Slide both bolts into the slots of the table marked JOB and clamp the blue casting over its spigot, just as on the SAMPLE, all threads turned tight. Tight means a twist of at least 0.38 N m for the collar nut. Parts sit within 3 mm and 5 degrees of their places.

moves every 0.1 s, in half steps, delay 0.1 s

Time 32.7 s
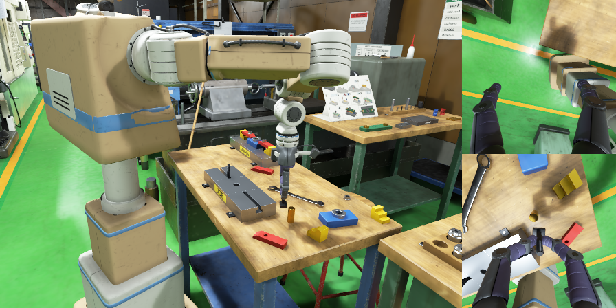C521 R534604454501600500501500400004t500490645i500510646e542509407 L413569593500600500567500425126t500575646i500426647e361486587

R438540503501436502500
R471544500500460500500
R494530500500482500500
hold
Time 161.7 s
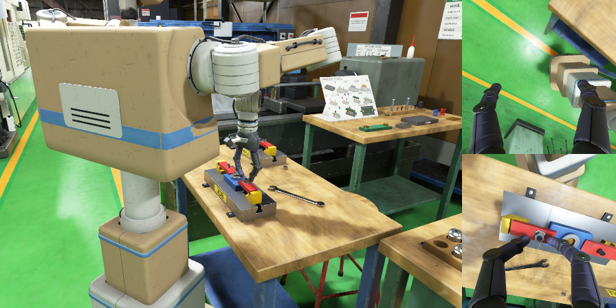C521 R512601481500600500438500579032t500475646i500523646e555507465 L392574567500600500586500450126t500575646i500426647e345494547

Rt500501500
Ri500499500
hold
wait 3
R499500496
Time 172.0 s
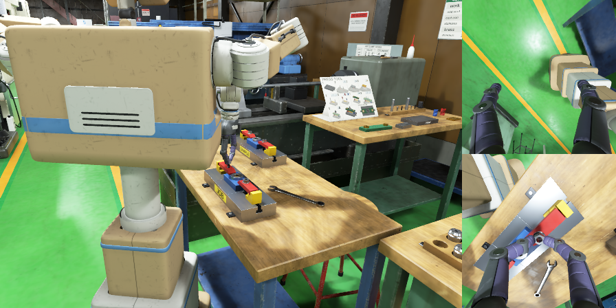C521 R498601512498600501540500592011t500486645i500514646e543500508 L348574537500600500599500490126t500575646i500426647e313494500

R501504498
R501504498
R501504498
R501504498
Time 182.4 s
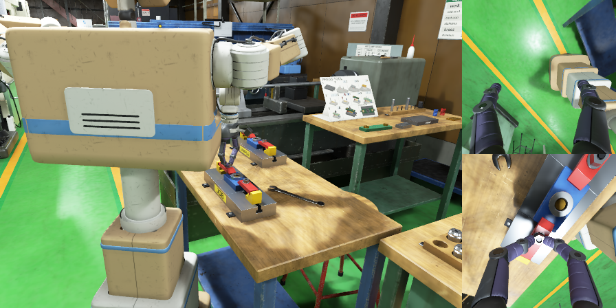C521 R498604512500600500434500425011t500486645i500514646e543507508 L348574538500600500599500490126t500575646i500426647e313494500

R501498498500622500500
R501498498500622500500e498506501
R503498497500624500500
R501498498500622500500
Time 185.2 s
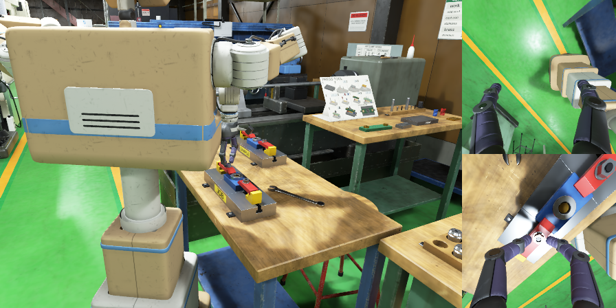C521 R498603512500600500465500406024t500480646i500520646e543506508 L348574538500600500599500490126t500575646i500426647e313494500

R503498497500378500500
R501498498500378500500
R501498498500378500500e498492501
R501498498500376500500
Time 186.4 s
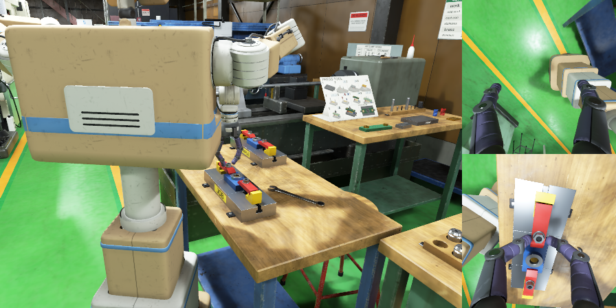C521 R498604512501600500579499561024t500480646i500520646e540501509 L348574538500600500599500490126t500575646i500426647e313494500

R501498498501470502500
R501498498501494502500
hold
hold
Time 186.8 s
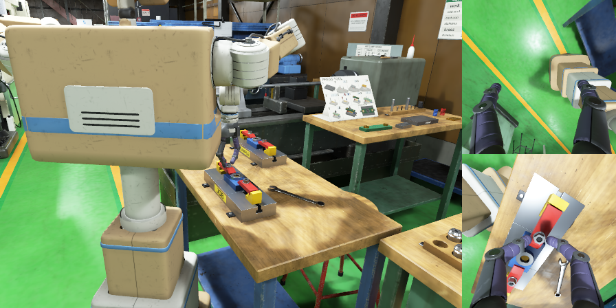C521 R498604512500600500563500577024t500480646i500520646e541501509 L348574537500600500599500490126t500575646i500426647e313494500

R501500498500502500500t500505500i500496500
R501500498500504500500
R501500498500508500500t500505500i500496500
R501498498500516500500t500504500i500496500e498496501
R501498498500554500500t500502499i500497499
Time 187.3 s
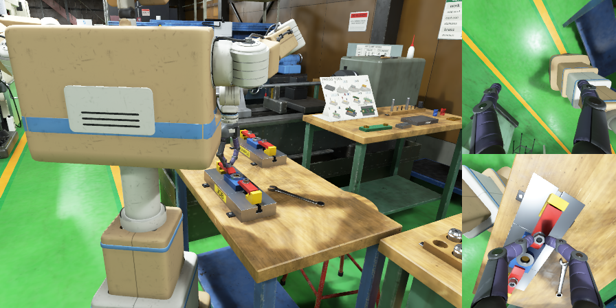C521 R498604512500600500565500576016t500484646i500517646e541502509 L348574538500600500599500490126t500575646i500426647e313494500

R503498497500594500500t500508496i500487495
R503498497500618500500t500514493i500478490
R501498498500622500500t500516493i500476489e502506499
R501498498500624500500t500516493
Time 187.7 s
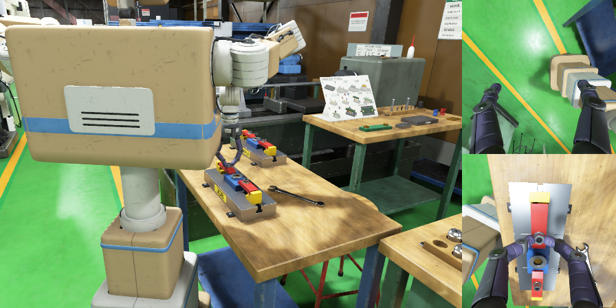C521 R498604512500600500595500530012t500486645i500515646e541503509 L348574538500600500599500490126t500575646i500426647e313494500

R501498498500626500500i500477489
R501498498500624500500
R501498498500622500500e498506501
R501498498500622500500
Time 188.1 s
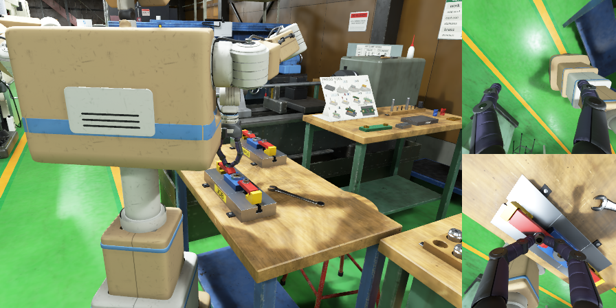C521 R498604512500600500584500446012t500486645i500514646e542504509 L348574538500600500599500490126t500575646i500426647e313494500

R501498498500622500500
R501498498500624500500
R501498498500624500500
R501498498500622500500e496504501
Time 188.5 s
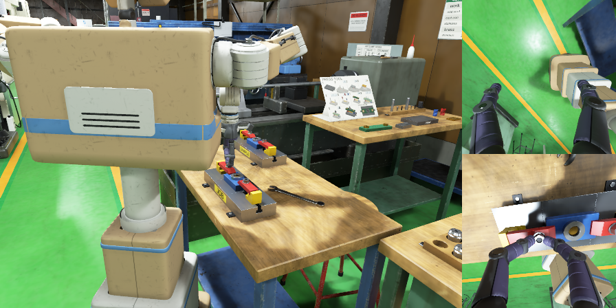C521 R498604512500600500514500401012t500486645i500514646e543506508 L348574538500600500599500490126t500575646i500426647e313494500

R501498498500624500500
R501498498500624500500
R501498498500624500500
R501498498500624500500
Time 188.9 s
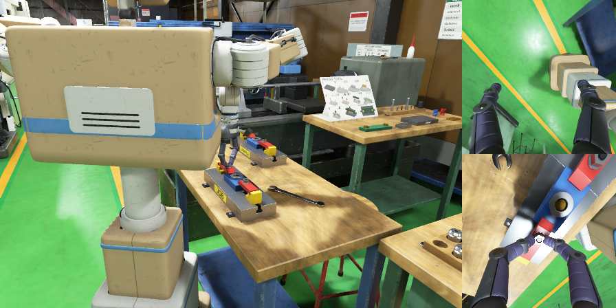C521 R498605512500600500434500424012t500486645i500514646e543507508 L348574538500600500599500490126t500575646i500426647e313494500

R501498498500622500500e498504501
R501498498500624500500
R501498498500624500500
R501498498500624500500
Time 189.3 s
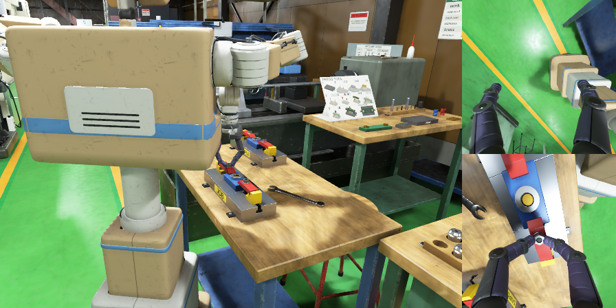C521 R498605512500600500400500501012t500486645i500514646e544509508 L348574538500600500599500490126t500575646i500426647e313494500

R501498498500622500500
R501498498500622500500e500504500
R501498498500614500500
R501498498500576500500
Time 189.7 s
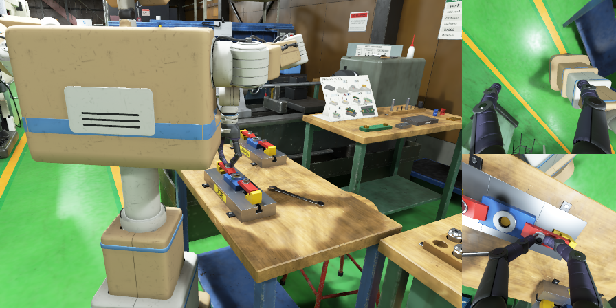C521 R498605512500600500436500576012t500486645i500514646e544511508 L348574538500600500599500490126t500575646i500426647e313494500

R503498497500530500500
hold
hold
R501496498t500512495i500482492
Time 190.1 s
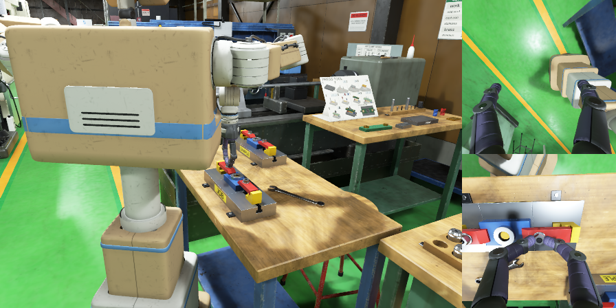C521 R498605512500600500465500594012t500486645i500514646e545511508 L348574538500600500599500490126t500575646i500426647e313494500

R501494498500496500500t500504499i500494498
R501492498500492500500t500499500i500501500
R501492498501484502500t500497500i500503500
R499494498501446502500i500503500
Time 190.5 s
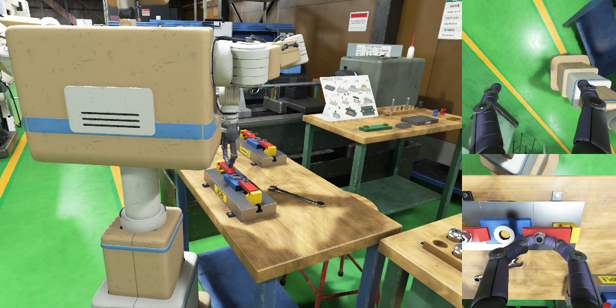C521 R498604512500600500461501592015t500485646i500516646e545511508 L348574538500600500599500490126t500575646i500426647e313494500

R501496498500406500500t500498500
R501498498502382499500t500498500e492490502
R501498498502378499500t500498500i500501500
R501498498500376500500t500498500i500501500
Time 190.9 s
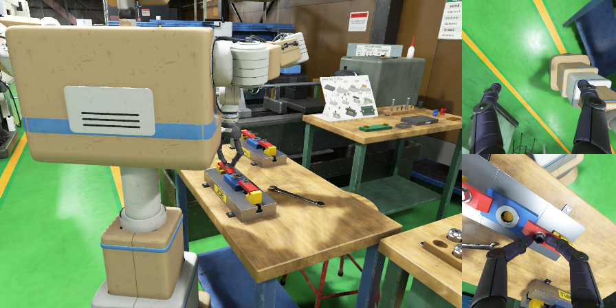C521 R498604512500600500413500549020t500482646i500518646e545510508 L348574538500600500599500490126t500575646i500426647e313494500

R501498498500378500500i500501500
R501498498500376500500t500499500i500501500e494488502
R501498498500380500500
R501498498500378500500
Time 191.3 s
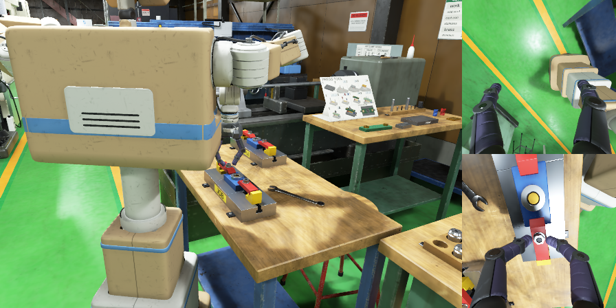C521 R498604512500600500406500466023t500480646i500519646e544508508 L348574538500600500599500490126t500575646i500426647e313494500

R501498498500378500500
R501498498500378500500
R501498498500378500500e494488502
R501498498500376500500
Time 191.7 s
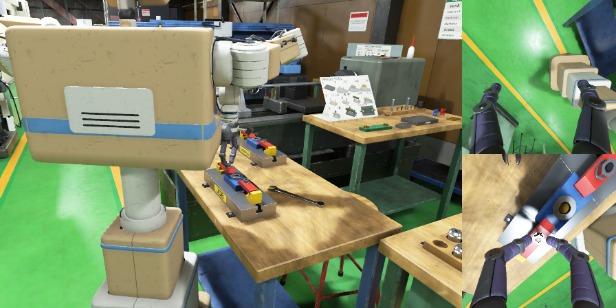C521 R498604512500600500465500406023t500480646i500519646e544507508 L348574538500600500599500490126t500575646i500426647e313494500

R501496498500378500500
R501496498500376500500
R501498498500376500500e494490502
R501498498501378502500
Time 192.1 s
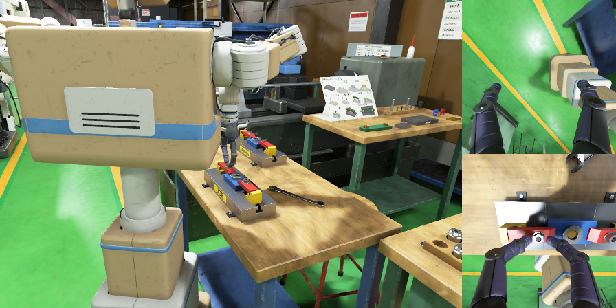C521 R498604512500600500549500413023t500480646i500519646e542505509 L348574538500600500599500490126t500575646i500426647e313494500

R501498498501380502500
R501498498500378500500
R501498498500378500500e492490502
R501498498500378500500
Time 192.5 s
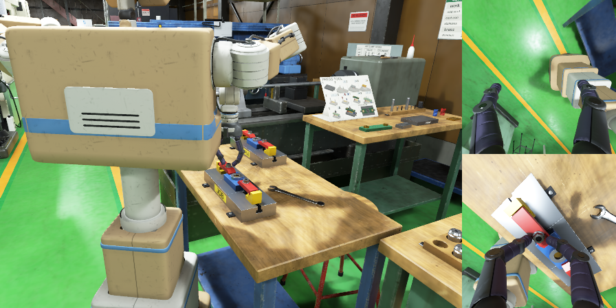C521 R498604512500600500598500480023t500480646i500519646e542504509 L348574538500600500599500490126t500575646i500426647e313494500

R501498498500378500500
R501500498500376500500
R501502498501384502500e498494501
R501502498501426502500
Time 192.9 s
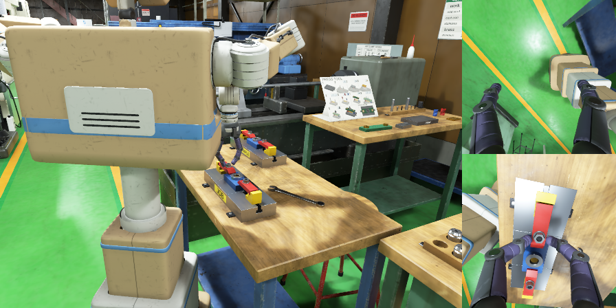C521 R498604512500600500580500560023t500480646i500519646e540502509 L348574538500600500599500490126t500575646i500426647e313494500

hold
R503498497
R503498497500500500500
hold
R501498498t500504500i500496500
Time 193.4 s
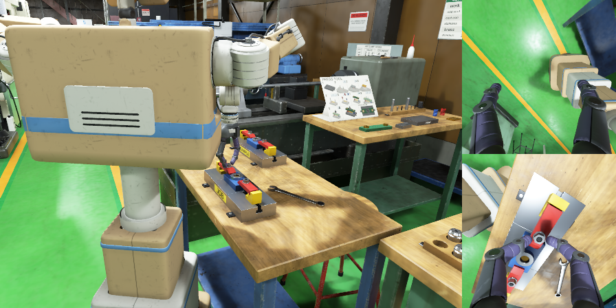C521 R498604512500600500563500577023t500480646i500519646e540501509 L348574537500600500599500490126t500575646i500426647e313494500

R501498498500502500500
R501500498500504500500t500504500i500496500
R501500498500508500500t500504500i500496500
R501498498500516500500t500503499i500495498
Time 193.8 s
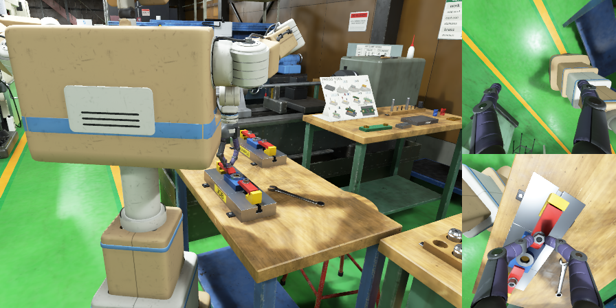C521 R498605512500600500565500576016t500484646i500516646e540501509 L348574538500600500599500490126t500575646i500426647e313494500

R501498498500554500500t500509496i500486494
R501498498500594500500t500514493i500477489
R501498498502616499500t500515493i500477489e502506499
R501498498502622499500t500515493i500477489
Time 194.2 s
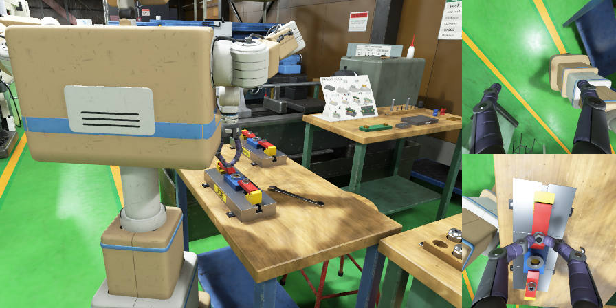C521 R498605512500600500592500540012t500486645i500514646e541503509 L348574538500600500599500490126t500575646i500426647e313494500

R501498498500622500500
R501498498500626500500
R501498498500626500500e506506500
R501498498500624500500
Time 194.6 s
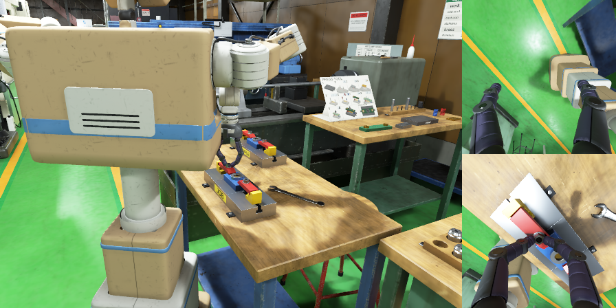C521 R498605512500600500590500456012t500486645i500514646e542505509 L348574538500600500599500490126t500575646i500426647e313494500

R501498498500624500500
R501498498502624499500
R501498498502622499500e500504500
R501498498500620500500
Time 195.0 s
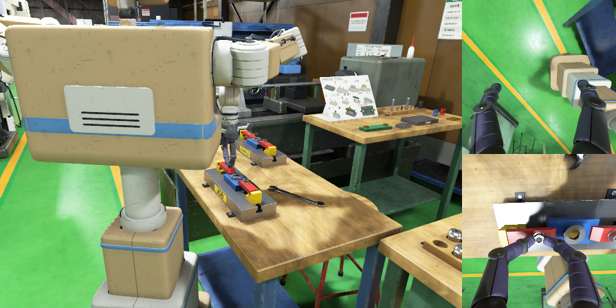C521 R498605512500600500524500403012t500486645i500514646e543507509 L348574538500600500599500490126t500575646i500426647e313494500

R501498498500620500500
R501498498500624500500
R501498498500624500500
R501498498500624500500e502506499
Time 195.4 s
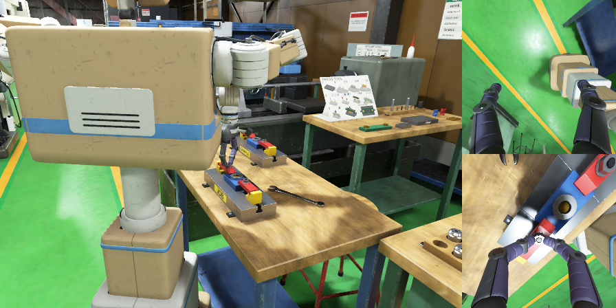C521 R498605512500600500443500418012t500486645i500514646e543508509 L348574538500600500599500490126t500575646i500426647e313494500

R503498497500624500500
R501498498500624500500
R501498498500622500500e506506500
R501498498500624500500
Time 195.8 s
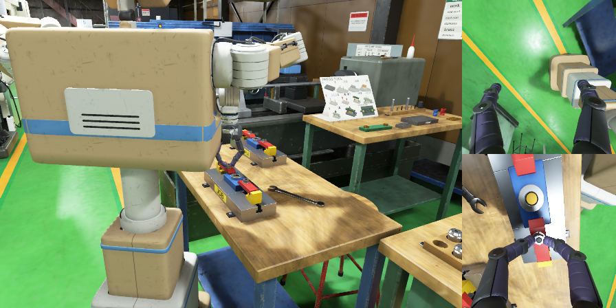C521 R498605512500600500400500490012t500486645i500514645e544510508 L348574538500600500599500490126t500575646i500426647e313494500

R501498498500624500500
R501498498500622500500e501508498
R501498498502624499500
R501498498502616499500
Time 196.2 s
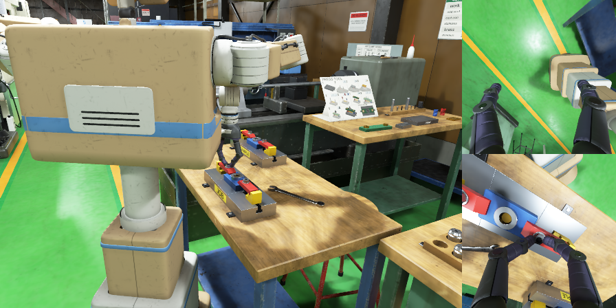C521 R498605512500600500428500569012t500486645i500514645e545511508 L348574537500600500599500490126t500575646i500426647e313493500

R501498498500576500500
hold
hold
hold
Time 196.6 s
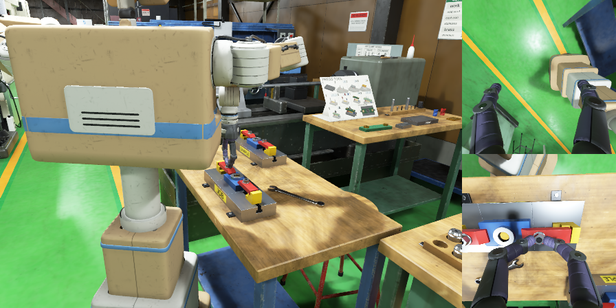C521 R498605512500600500465500594012t500486645i500514645e545513508 L348574538500600500599500490126t500575646i500426647e313494500

hold
R501494496t500509496i500486494
R501494498501496502500t500502499i500497499
R501492498501492502500t500498500i500502500
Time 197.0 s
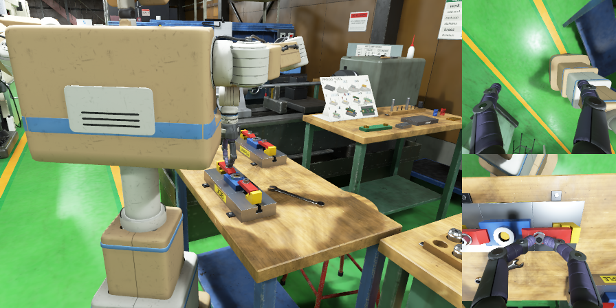C521 R498605512500600500464500593012t500486645i500514646e545513508 L348574538500600500599500490126t500575646i500426647e313494500

R501492498500484500500t500497500i500503500
R501494498500446500500e496490501
R501498498500406500500
R501498498500384500500t500498500i500502500
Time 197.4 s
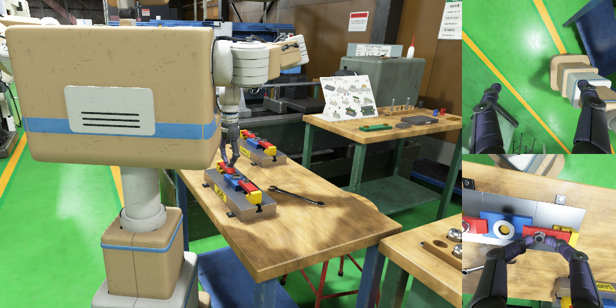C521 R498604512500600500441500581018t500483645i500517646e545511508 L348574537500600500599500490126t500575646i500426647e313494500

R501498498502378499500t500498501i500502501e492492502
R501498498500376500500t500498501
R501498498500378500500
R501498498500378500500t500499500i500501500e496492501
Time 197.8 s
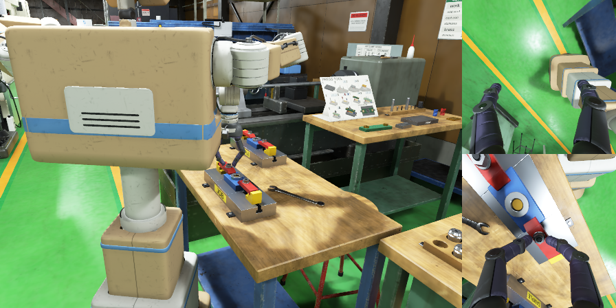C521 R498604512500600500400500509022t500480646i500519647e544510508 L348574538500600500599500490126t500575646i500426647e313494500

R501498498500378500500
R501496498500378500500
R501498498500378500500e496490501
R503498497500378500500
